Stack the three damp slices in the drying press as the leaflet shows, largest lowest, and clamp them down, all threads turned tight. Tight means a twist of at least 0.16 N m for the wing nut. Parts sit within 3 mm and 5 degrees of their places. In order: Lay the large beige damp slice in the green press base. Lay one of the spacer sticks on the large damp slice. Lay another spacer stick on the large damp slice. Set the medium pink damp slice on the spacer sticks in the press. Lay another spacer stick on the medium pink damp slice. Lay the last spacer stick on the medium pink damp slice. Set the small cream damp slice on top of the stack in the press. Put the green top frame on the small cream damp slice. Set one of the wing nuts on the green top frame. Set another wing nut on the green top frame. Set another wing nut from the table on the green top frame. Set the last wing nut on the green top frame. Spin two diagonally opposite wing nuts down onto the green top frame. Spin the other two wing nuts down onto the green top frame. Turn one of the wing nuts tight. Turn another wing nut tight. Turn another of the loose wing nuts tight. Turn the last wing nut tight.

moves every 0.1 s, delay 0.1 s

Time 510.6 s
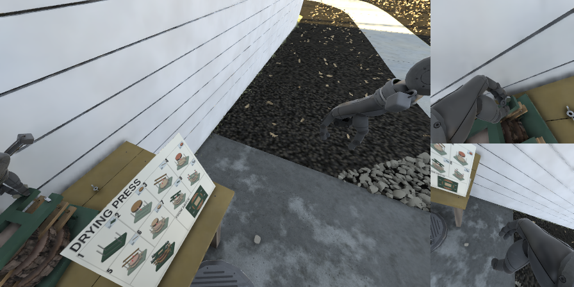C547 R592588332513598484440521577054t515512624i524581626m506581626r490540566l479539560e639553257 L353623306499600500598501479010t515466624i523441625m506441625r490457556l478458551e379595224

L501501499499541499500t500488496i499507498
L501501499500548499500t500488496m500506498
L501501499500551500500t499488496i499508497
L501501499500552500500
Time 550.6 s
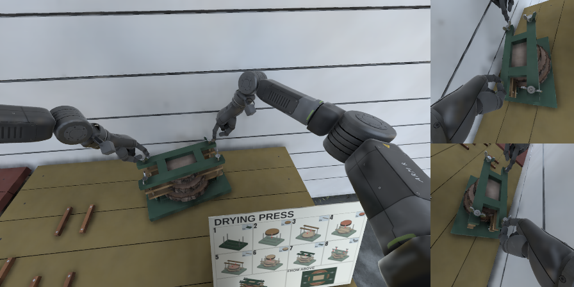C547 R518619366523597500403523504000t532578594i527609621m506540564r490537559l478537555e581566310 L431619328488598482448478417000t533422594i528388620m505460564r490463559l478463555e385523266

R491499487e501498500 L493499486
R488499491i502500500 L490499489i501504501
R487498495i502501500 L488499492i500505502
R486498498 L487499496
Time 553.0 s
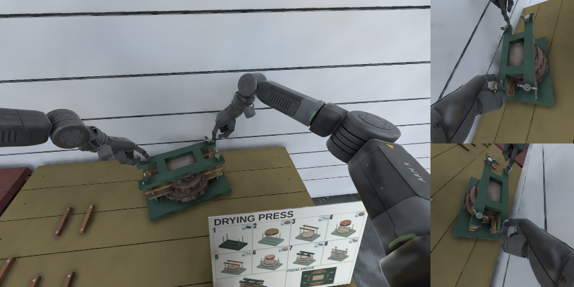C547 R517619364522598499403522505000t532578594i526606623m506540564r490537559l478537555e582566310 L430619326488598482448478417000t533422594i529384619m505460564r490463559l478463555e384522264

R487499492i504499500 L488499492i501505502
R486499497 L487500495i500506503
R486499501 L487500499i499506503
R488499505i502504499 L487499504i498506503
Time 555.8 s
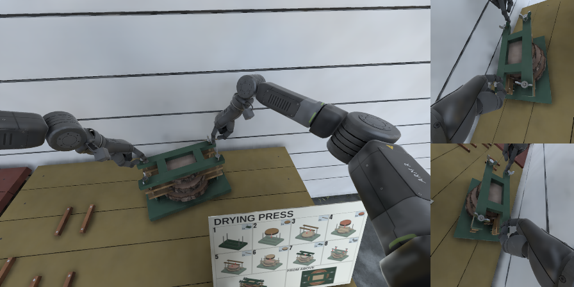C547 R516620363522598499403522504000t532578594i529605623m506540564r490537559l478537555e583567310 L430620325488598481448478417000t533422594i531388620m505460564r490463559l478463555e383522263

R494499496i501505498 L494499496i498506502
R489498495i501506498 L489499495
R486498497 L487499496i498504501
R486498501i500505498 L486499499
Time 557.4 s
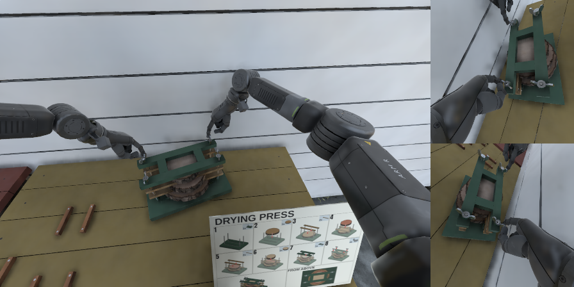C547 R514620372522598499403522504000t532578594i529616619m506540564r490537559l478537555e572566313 L427620333488597481448478418000t533422594i526392622m505460564r490463559l478463555e385524267

R512499489i499495502 L513498490i503495498e506492503
R510499487i500494503 L510498487e504492500
R506500485i501493503 L506499485i503499499
R502500484i501492503e511499498 L503499484i503501500
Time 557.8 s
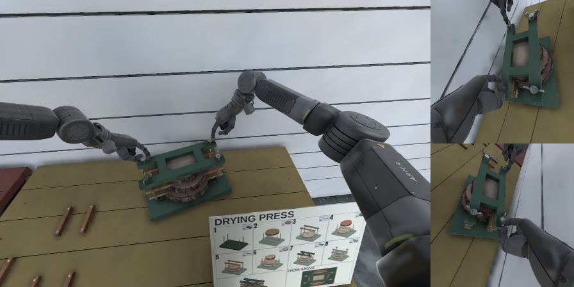C547 R518620369522598499403522504000t532578594i526613620m506540564r490537559l478537555e579567311 L431620330488598481448478417000t533422594i528386620m505460564r490463559l478463555e387521268

R497500484i502494502 L498499485
R494499486i503496501 L494499486i503502501
R490499488 L490499489
R489499492i503500500 L490499492i501503501
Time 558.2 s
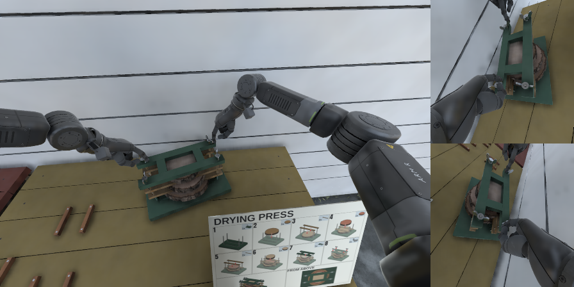C547 R516620364522598499403522504000t532578594i527605623m506540564r490537559l478537555e583566310 L430619325488598482448478417000t533422594i531385619m505460564r490463559l478463555e385520264

R492499495 L493500495i499505502
R498498498i502502499 L498499497
R503494499i502503499 L502495499i498505502
R505488500i502504499 L505488500i497505502
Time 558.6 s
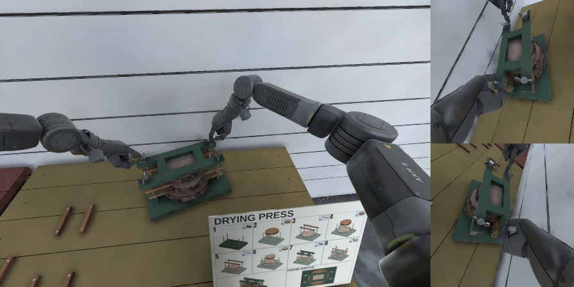C547 R514619362522598499403522504000t532578594i529604623m506540564r490537559l478537555e582567311 L427619324488598481448478418000t533422594i531386619m505460564r490463559l478463555e383521262

R505477500i501505498 L505477501i497506502
R504473500i499503499 L504472500i497505502
R502480500 L502480499i499502501
Li500498500
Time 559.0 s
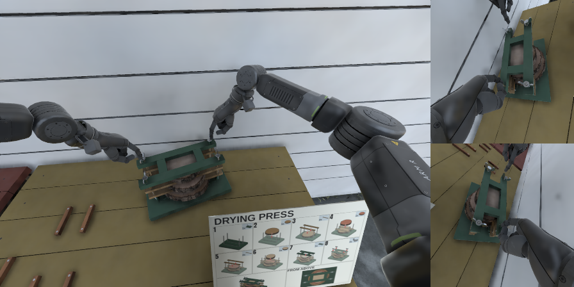C547 R515611363522598499403522504000t532578594i530609621m506540564r490537559l478537555e583563311 L429611324488598482448478418000t533422594i528393622m505460564r490463559l478463555e383519259

hold
hold
hold
hold
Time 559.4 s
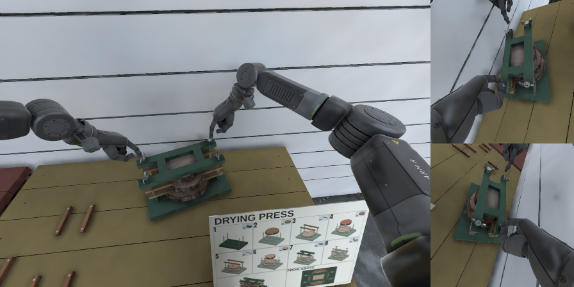C547 R515611363522598499403522504000t532578594i529610621m506540564r490537559l478537555e583563311 L429611324488598481448478418000t533422594i528390622m505460564r490463559l478463555e383518258

hold
R503499498 L503498499
hold
R502499499 L502499499
hold
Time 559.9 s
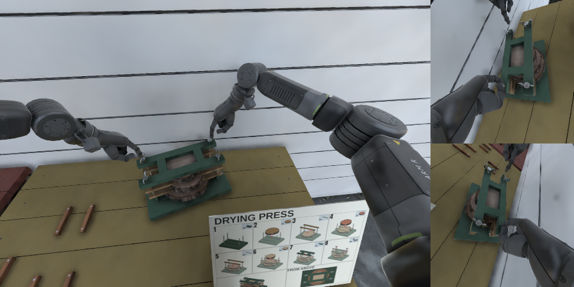C547 R516611363522598499403522504000t532578594i529610621m506540564r490537559l478537555e583563311 L429611324488598481448478418000t533422594i528390622m505460564r490463559l478463555e383518259

hold
R502498496500496500500 L502498496500504500500
R503497492500491500500 L503497492500509500500
R504496486500483500500 L504496486500516500500
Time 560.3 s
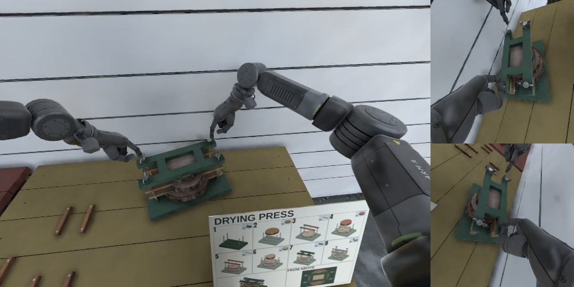C547 R516611362522598500402522501000t532578594i529610621m506540564r490537559l478537555e583563311 L429611323487597482445478419000t533422594i528390622m505460564r490463559l478463555e383518258

R505496482500477500500e503497499 L504496482500523500500
R506498480500473500500 L505497480500527500500
R506499482500473499500 L505499481500526500500
R504502488500479500500 L504502487500521500500
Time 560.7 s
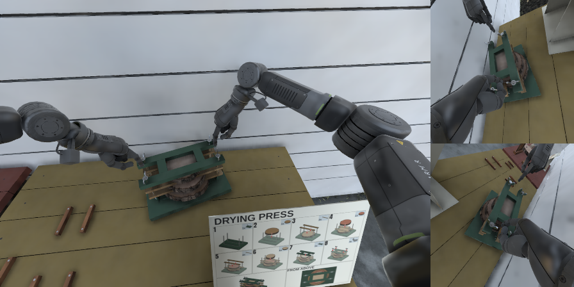C547 R518610356521597507407523470000t532578594i529610621m506540564r490537559l478537555e585563311 L431610317483598486423478440000t533422594i528390622m505460564r490463559l478463555e378524254

R502502493500486500500 L502502493499514500500
R502502497500493500500 L501501497499507501500
R501500498
hold
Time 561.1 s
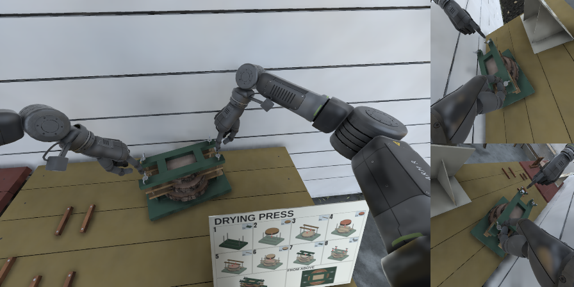C547 R518611354520597511414523454000t532578594i529610621m506540564r490537559l478537555e584563311 L431611315480597489414477454000t533422594i528390622m505460564r490463559l478463555e377527254

hold
R510505496 L492505502501501500500
R518511494 L484511504
R517516494 L486516504
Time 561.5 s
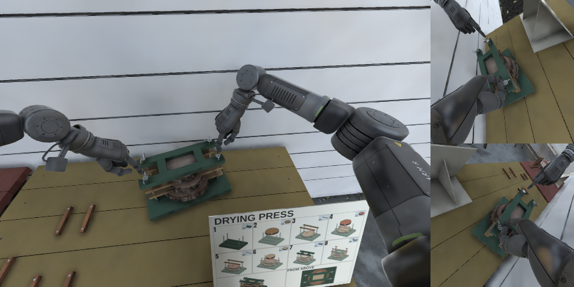C547 R520612353520597511414523455000t532578594i529610621m506540564r490537559l478537555e584564311 L429613315480597490414477455000t533422594i528390622m505460564r490463559l478463555e377527254

R507515496 L496515502
R499511494 L503511504
R495507491 L507506507
R491502490 L511502508
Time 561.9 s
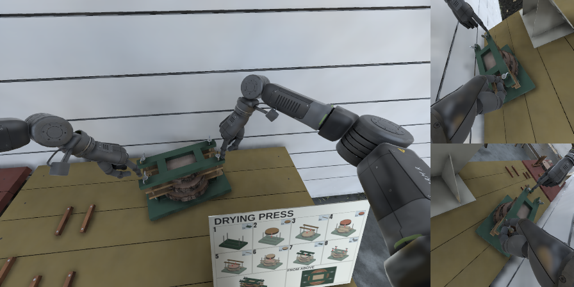C547 R522618351520597511414523455000t532578594i529610621m506540564r490537559l478537555e588567309 L427618317480597490414477455000t533422594i528390622m505460564r490463559l478463555e377530256

R490500492 L513500506
R488499496 L514499502
R486500499i500503499 L515499499
R487499503i500504498 L514499495
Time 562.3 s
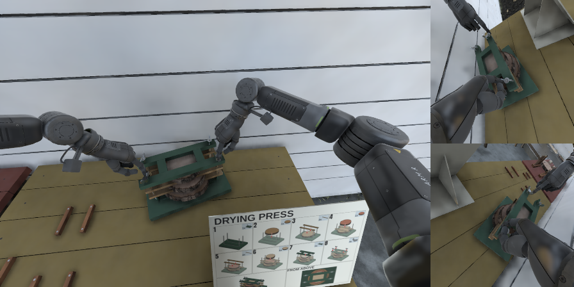C547 R518619349520597511414523454000t532578594i529607622m506540564r490537559l478537555e587568309 L431619320480597490414477455000t533422594i528394623m505460564r490463559l478463555e379529261

R489499506i499505498 L513499491500500499500i501496498
R492498509e486496505 L510498487i502496498
R495498511e488494504 L507498486i503495498
R500499513500501501500 L503499485i503496498
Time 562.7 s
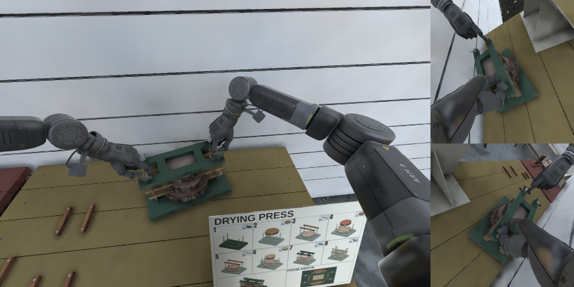C547 R513619352520597511414523454000t532578594i530611621m506540564r490537559l478537555e582568310 L435619316480598490414478455000t533422594i527391621m505460564r490463559l478463555e380527261

R504499513 L499499485i503498499
R507499512i497499501 L495499486
R510499510 L492499488i503500500
R513500506 L489500492
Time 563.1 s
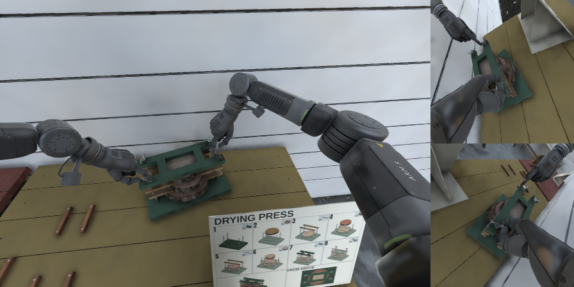C547 R514619357519598510414522455000t532578594i529614620m506540564r490537559l478537555e578567312 L434619311481598490414478454000t533422594i529386619m505460564r490463559l478463555e378527257

R515500503 L488500495
R515500499i499494502 L488499499i500503501
R515499496 L488499502i499504502
R513499492i501493503 L489499506
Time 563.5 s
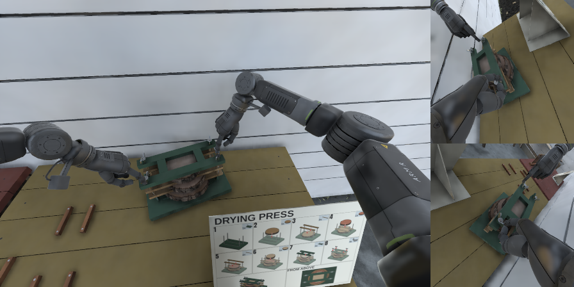C547 R519619358519598510413522455000t532578594i527613620m506540564r490537559l478537555e581567311 L430619310481598490413478455000t533422594i532384618m505460564r490463559l478463555e376530253

R512499489i501494502 L491499509i498505503
R508500486i502495502 L495499512i497507503
R504500485 L498499514i496508503
R499499485i503499500 L502498514i496507503
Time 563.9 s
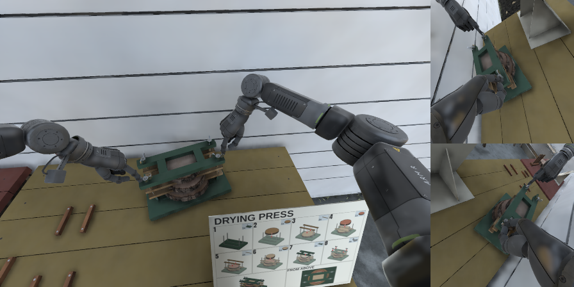C547 R523619355520598510413522455000t532578594i526607622m506540564r490537559l478537555e586568309 L426619313481598489413478455000t533422594i532388620m505460564r490463559l478463555e375531253

R496499486i504500500 L506498513i496504502
R492499488 L510498510i496501501
R490499490i503503499 L512499508i497501500
R488499494 L514499504
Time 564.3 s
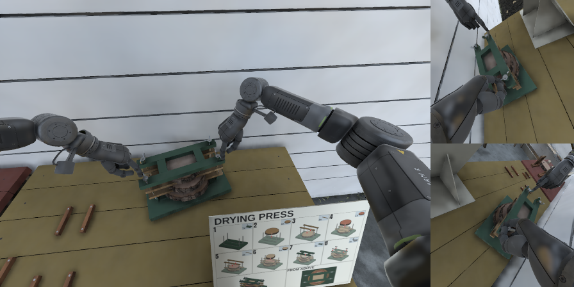C547 R521619350520597510413522455000t532578594i529604624m506540564r490537559l478537555e589568308 L428619319480598490413478455000t533422594i528397624m505460564r490463559l478463555e378530258

R487499497i502507497 L515499500i499498499
R487500501i501506498 L514499495
R488499505500500500500i500507498 L513499492i501494498
R491499509i499506498e484496506 L511499489i502493498
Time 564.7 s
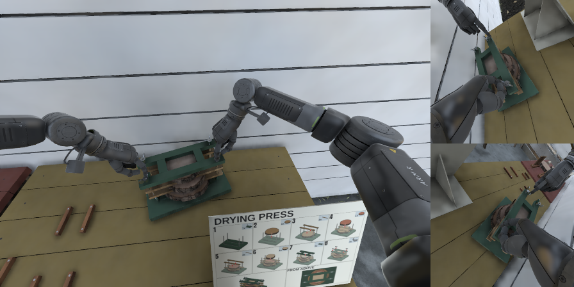C547 R516619349520598510414522455000t532578594i531607622m506540564r490537559l478537555e585569309 L433619319481598490413478455000t533422594i525399624m505460564r490463559l478463555e380528262

R494499511e486494505 L509499487i502491498
R498499512i498504498 L505499484i503492497
R502498513i497502499 L502499484i503493497
R505498512i496500500 L497499484i504494497
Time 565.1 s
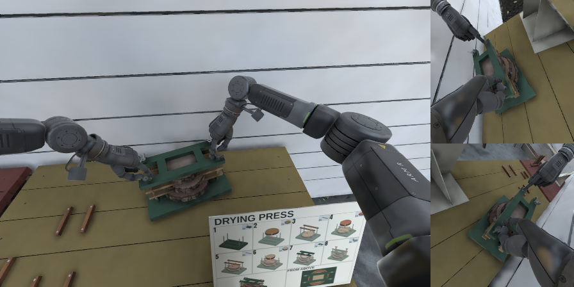C547 R513619353520597510414522454000t532578594i532613620m506540564r490537559l478537555e580567311 L436619315481598490414478454000t533422594i525390622m505460564r490463559l478463555e380526261

R508499511 L493499487i504498499
R511499508i497498501 L490499490i504500500
R514499505 L488500493i504501500
R516499501i498497501 L488500497i503502501
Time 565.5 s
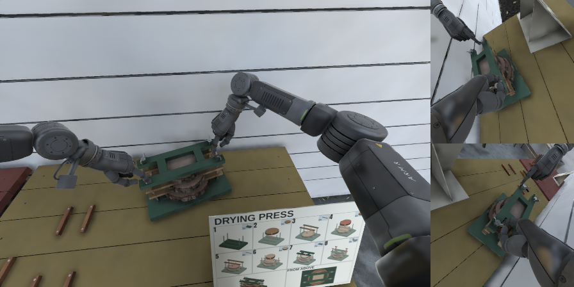C547 R516619358520598510414522454000t532578594i529615619m506540564r490537559l478537555e578567312 L433619310481598490414478455000t533422594i530383618m505460564r490463559l478463555e378527256

R516500497i499496502 L488499501
R514500493i500495502 L489499505i500504502
R512500490i501494502 L490499508i498507503
R509500487i501493503 L493499510i497508503
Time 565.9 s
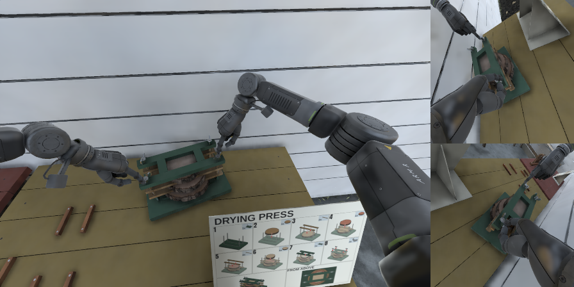C547 R521619358520598510413522455000t532578594i526615619m506540564r490537559l478537555e582567311 L428619311481598490413478455000t533422594i534382618m505460564r490463559l478463555e376530252

R506499485i502494502 L496499513i497507503
R502499485i502494502 L500499514i497507503
R498500485i503497501 L504498514i496506503
R494500486i503498501 L508498512501499501500i496504502
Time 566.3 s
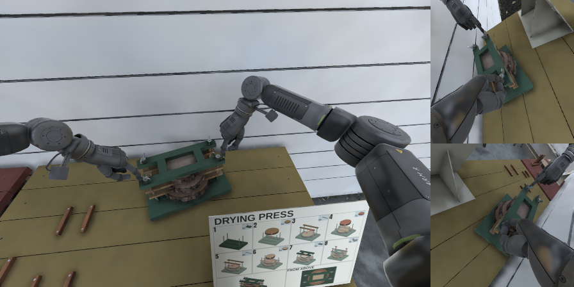C547 R523619353520597510413522455000t532578594i525605622m506540564r490537559l478537555e588568309 L426620316481598489413478456000t533422594i532393622m505460564r490463559l478463555e376530255

R491500488i504500500 L511498510i496501501
R489499492i504502500 L514499506i496499500
R487499496 L515499502i497496499
R486499500i502504499 L515499497i498494498
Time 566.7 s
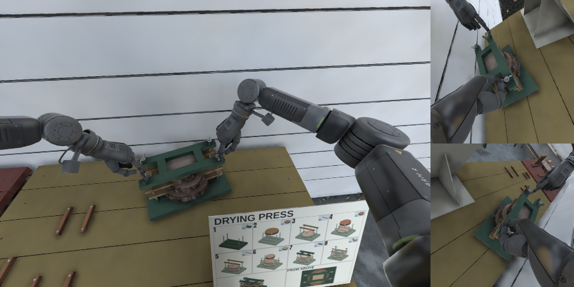C547 R519620349520597510414522455000t532578594i529602624m506540564r490537559l478537555e588569309 L430620320480597490414478455000t533422594i528398624m505460564r490463559l478463555e379528260

R487499503i502508497 L514499494i499493498
R490499507i501509497 L512499490i500493497
R492499510i500509497 L510499488i501494497
R496498512e487495505 L506499486i501496498e500495496
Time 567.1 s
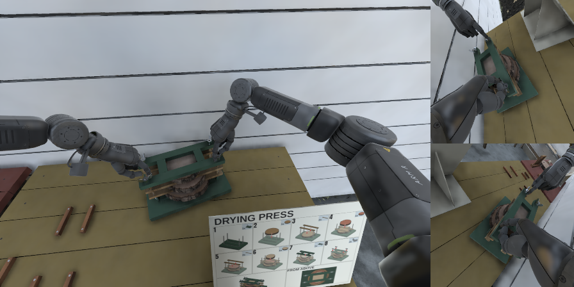C547 R514620351520597510414522454000t532578594i532609622m506540564r490537559l478537555e583569310 L435620318480597490414478454000t533422594i525393622m505460564r490463559l478463555e381526263

R499498512i499504498 L503499486i502496499e499496494
R501498508i498501499 L502498489e498498495
Ri497500500 Li503499500e498500497
Ri496499501 Li503501500
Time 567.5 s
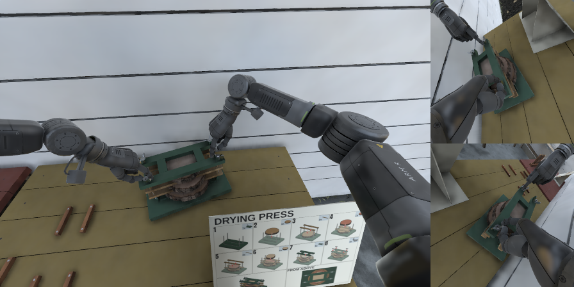C547 R513619355520597510414522454000t532578594i533614619m506540564r490537559l478537555e579567311 L436619314480598490414478454000t533422594i525387620m505460564r490463559l478463555e381524261

Ri496498501 Li504501500
Ri496497501 Li504502501
Ri496497501 Li504503501
R503499501i497496502 L499500497i504504501
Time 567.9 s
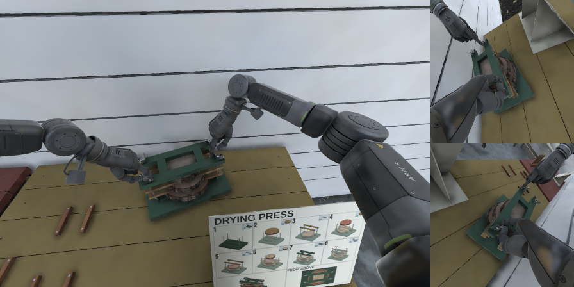C547 R513619355520598510414522454000t532578594i529613620m506540564r490537559l478537555e579567311 L436619313480597490414478454000t533422594i528387620m505460564r490463559l478463555e381524260

R505499505 L496500493i503504501
R508499508i498495502 L493499490
R511499508i499495502 L491499490i501504502
R513499505i499494502 L489499493i500504502
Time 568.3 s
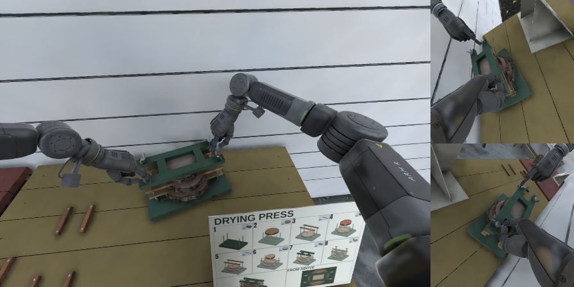C547 R515619357520598510414522455000t532578594i527612621m506540564r490537559l478537555e578567312 L434619311480598490414478454000t533422594i531389620m505460564r490463559l478463555e379525258

R515500502 L488499496
R515500498i500494502 L488499500i498504502
R515500494i501495502 L488499504500500500500i498504502
R512499490 L490499508
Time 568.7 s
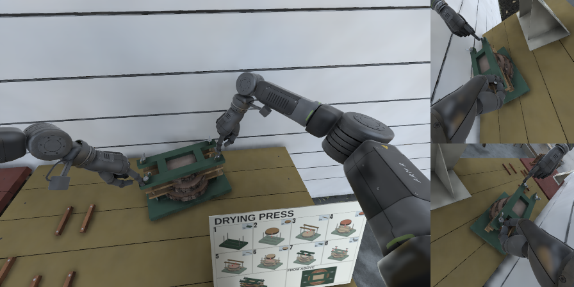C547 R520619358520598510413522455000t532578594i526609621m506540564r490537559l478537555e581567311 L429620310480598490414478455000t533422594i531390621m505460564r490463559l478463555e377528253

R509499488i502497501 L493499511i497503501
R505499486i503498500 L497499513i497503501
R502499485i504500500 L500499513i497501500
R499499485 L504498513i497501500
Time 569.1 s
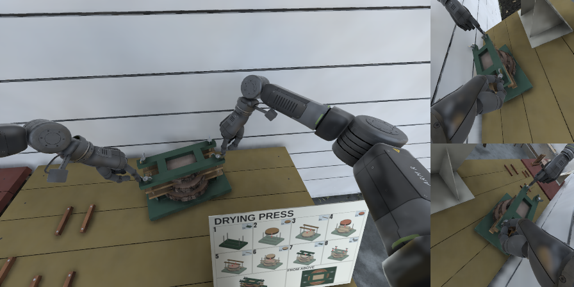C547 R523619354520597510413522455000t532578594i527605623m506540564r490537559l478537555e586568309 L426620315480598490413478455000t533422594i530394623m505460564r490463559l478463555e376529254

R495499487i503502499 L507498511
R491500489i502503499 L511498509i497498499
R488500492e495498502 L513499505i498497499
R487499495i501505498 L514499502i499496498
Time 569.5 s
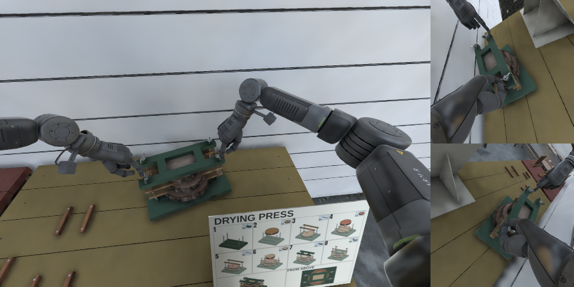C547 R520620349520597510414522455000t532578594i529605623m506540564r490537559l478537555e588569308 L429620319480597490414478455000t533422594i527396623m505460564r490463559l478463555e379528259

R487498500i501505498 L515499498i500495498
R488499503i500506498 L514499494i500494498
R490499507i500506498 L512499491i501494498
R492499509i499505498 L510499488i502495498
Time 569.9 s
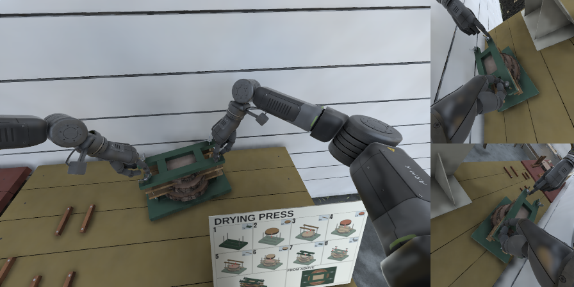C547 R516620349520597510414522455000t532578594i531608622m506540564r490537559l478537555e584568310 L433620319480598490414478455000t533422594i526394622m505460564r490463559l478463555e381526263

R496499512i498504498 L507499486i502495498
R499499513 L503499484i503494498
R503498513i497501500 L499499485i503496499
R507498511i497501500 L495499486i504498500
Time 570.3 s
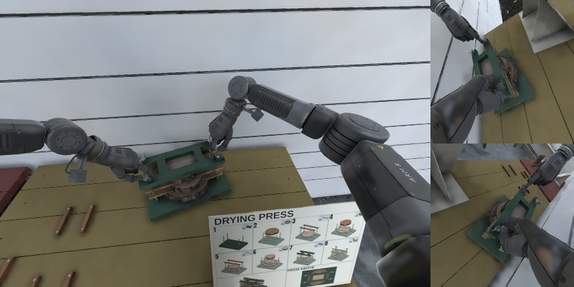C547 R513620354520598510414522454000t532578594i531614619m506540564r490537559l478537555e579568311 L436620314480598490414478454000t533422594i526386619m505460564r490463559l478463555e381524261

R510499509i497500500 L492499488
R513499507i497498501 L490499491i504502501e493503488
R514499503 L488499495i503504502
R514499501i498493503 L489500498i502505502
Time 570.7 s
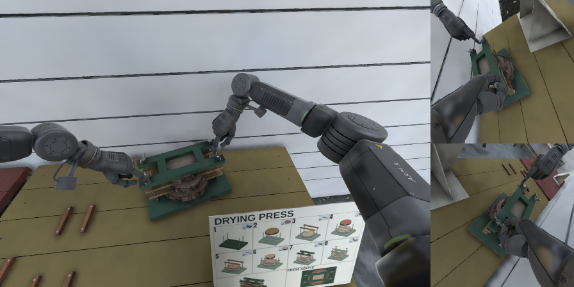C547 R517620358520597510414522455000t532578594i528617618m506540564r490537559l478537555e578568312 L432620310481598490414478454000t533422594i530383619m505460564r490463559l478463555e379526256

Ri499492504 L494500499i500506502
R504498499i500491504 L499498499i499506503
R499495499i501493503 L503493499i498506502
R498488500i501494502 L504486499i497507503
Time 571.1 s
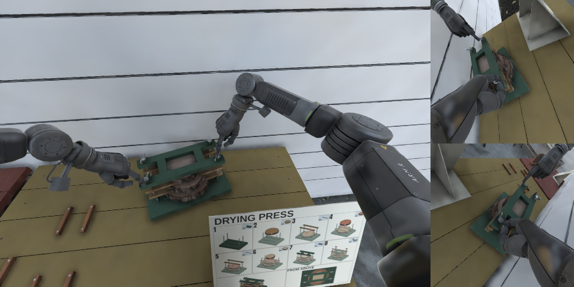C547 R519620359520598510414522455000t532578594i526612621m506540564r490537559l478537555e580568311 L430620310481598490414478455000t533422594i532386620m505460564r490463559l478463555e377527254

R497477499i502495501 L505476499i497507502
R498473499 L504473499i497505501
R499482498i501501500 L503482498i498501500
R501493499i501503499 Li500497499
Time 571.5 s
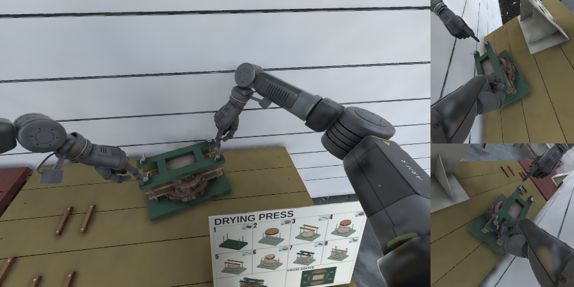C547 R518612359520597510414522455000t532578594i528606622m506540564r490537559l478537555e579564312 L431612310480598490414478455000t533422594i528394622m505460564r490463559l478463555e377525251

Ri500503499 Li500496499
Ri500502499
hold
R501499498
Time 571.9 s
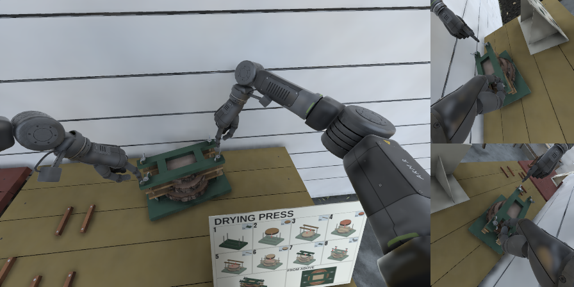C547 R518611359520597510414522455000t532578594i529609621m506540564r490537559l478537555e579564312 L431611310480598490414478455000t533422594i528391621m505460564r490463559l478463555e377524250

Rt500499501
Rt500488513i499499501m500499508
Rt496463528i497498502m499506534r500501501
Rt490437530i496496503m500531555r500501503l501500501
